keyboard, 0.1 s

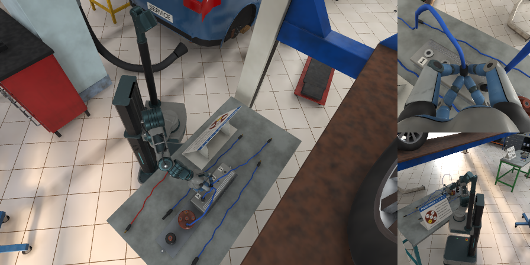R 110 1229 383, 68 72 -11, -60 47 -65, 15, tips 0 -23 156, 24 0 157, 0 11 151, -10 0 151. Base. Camera 1363, 4 86 52, 100 -4 0

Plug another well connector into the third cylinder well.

> d1 f2 l2 x15
